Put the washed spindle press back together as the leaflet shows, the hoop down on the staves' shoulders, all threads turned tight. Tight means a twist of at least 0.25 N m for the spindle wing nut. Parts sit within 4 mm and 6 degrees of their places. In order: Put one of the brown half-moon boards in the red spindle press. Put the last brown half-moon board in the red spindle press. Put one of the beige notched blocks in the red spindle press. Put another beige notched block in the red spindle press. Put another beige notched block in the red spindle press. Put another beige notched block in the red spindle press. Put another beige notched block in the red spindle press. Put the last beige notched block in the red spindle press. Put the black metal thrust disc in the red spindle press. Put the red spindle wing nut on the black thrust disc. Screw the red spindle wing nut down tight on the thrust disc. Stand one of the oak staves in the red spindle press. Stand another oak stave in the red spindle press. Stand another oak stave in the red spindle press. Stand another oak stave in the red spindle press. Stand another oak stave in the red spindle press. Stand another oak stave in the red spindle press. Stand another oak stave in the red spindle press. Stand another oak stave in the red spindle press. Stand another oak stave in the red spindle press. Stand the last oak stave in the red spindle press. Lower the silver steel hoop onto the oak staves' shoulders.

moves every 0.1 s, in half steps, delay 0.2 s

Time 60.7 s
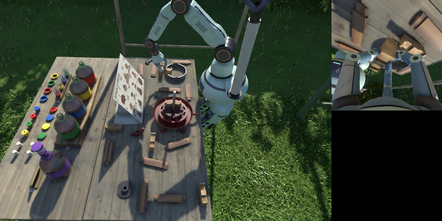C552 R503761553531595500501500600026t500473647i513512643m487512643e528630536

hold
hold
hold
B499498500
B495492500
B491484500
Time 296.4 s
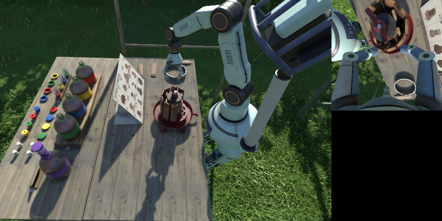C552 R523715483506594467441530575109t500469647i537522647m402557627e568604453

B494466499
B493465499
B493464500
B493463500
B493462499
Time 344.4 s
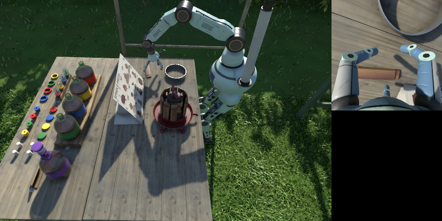C552 R493777576526597503485507401107t500469646i537521647m404555628e536655560

R462502464483420512500
R454508467486420511500
R449514467488420512500
R454516471489428513500
R462514477492438512500
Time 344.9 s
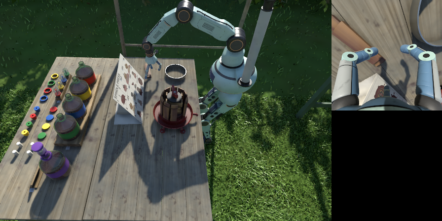C552 R484777567513599503557495418107t500469646i537521647m404555628e535653554

R474512485493456510500
R483508489495472506500
R493504497
hold
R500500500500500500500
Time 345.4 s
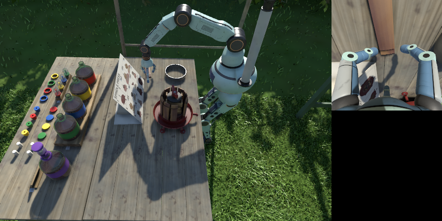C552 R474781561503600501590497456107t500469646i537521647m404555628e533657552

hold
hold
R500506500
R501512498
R501520498
R500524500501500503500
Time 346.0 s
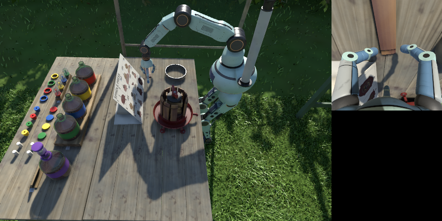C552 R474782561503600500590497457107t500469646i537521647m404555628e533658552

R500520500
R501514498
R500508500
hold
hold
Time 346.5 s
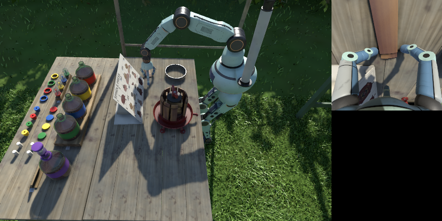C552 R474787560502600501590498457107t500469646i537521647m404555628e532661552

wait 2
Ri495497501
hold
Ri494497501
Ri494496500
Ri493496500
Ri493496500
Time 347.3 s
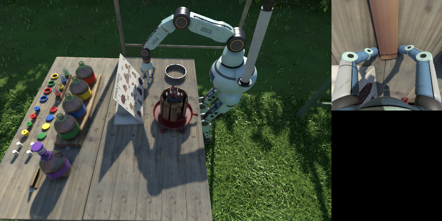C552 R474787560502600501590498457104t500469646i533519648m404555628e532661552

Rt500499501i493496499
Rt500500501i492496498
Rt500502500i493496498
Rt500504499
Rt500505498
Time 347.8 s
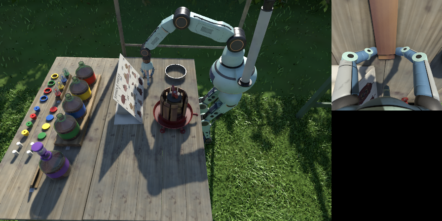C552 R474787560502600501590498457099t500468646i525515647m404555628e532661552

Rt500506498
Rt500506497
hold
R500498500
R500492500503500499500
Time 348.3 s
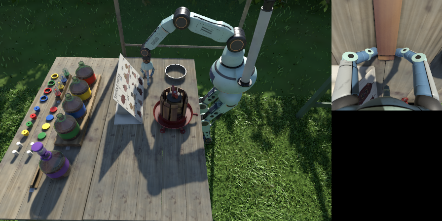C552 R474787560502600501590498457097t500470646i523516647m404555628e532661552

R501482498509498500500
R502468496523498502500
R500456496537498502500
R501444494546498502500
R501436494547500505500
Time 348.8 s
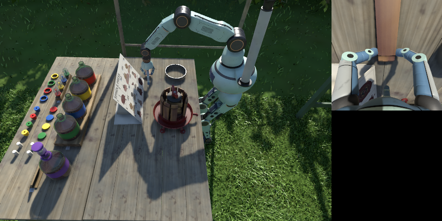C552 R474783561502600509591502458097t500470645i523517647m404555628e533658549

R497430496530500503500
R497430501504500500500
R500432504475502497500
R501430507452502494500
R499424506449502495500
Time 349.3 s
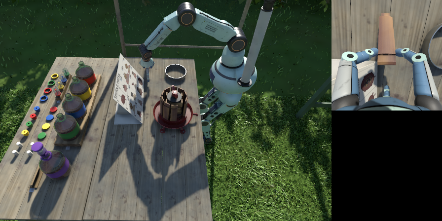C552 R474766560499593536591516461097t500470645i523517647m404555628e537647540

R497420505459502498500
R499422502474500499500
R499428502485500499500
R500446500
R500462500
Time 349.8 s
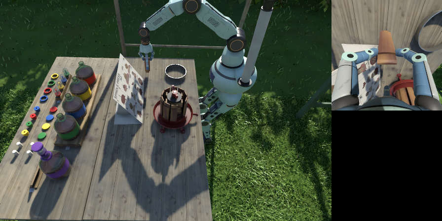C552 R474745560502600500591498458097t500470645i523517647m404555628e545635550

R500480500
hold
hold
B499500500
B491504500
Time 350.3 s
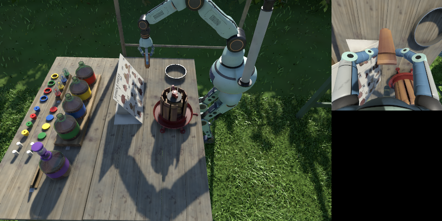C552 R475736561502600497590497457097t500470645i523517647m404555628e548631551

B478510500
B464517500
B455521501
B453522501
B458519500
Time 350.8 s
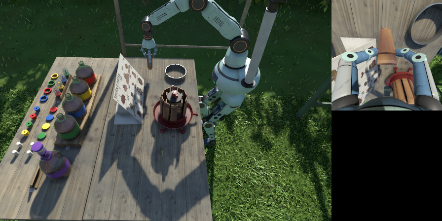C552 R482737557503600497590496457097t500470645i523517647m404555628e556631547

B468514500
B482508500
hold
R492504503
hold
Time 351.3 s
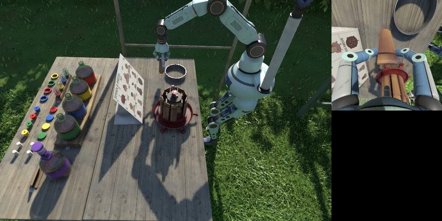C552 R503736546502600498591497458097t500470645i523517647m404555628e576631537

hold
hold
hold
hold
R507498490500508500500
